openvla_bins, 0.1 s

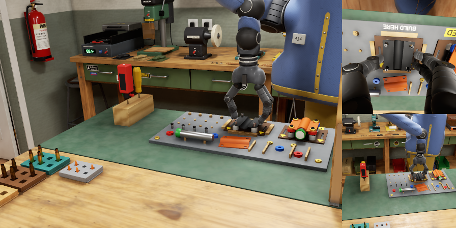R 268 3 1290, 7 94 32, 88 9 -46, 76, tips 0 -51 176, 15 47 178, -15 47 178. Camera 515, -6 -94 -34

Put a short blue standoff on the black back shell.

128 122 126 128 128 128 124 128 128 128 128 128 128 128 128 128
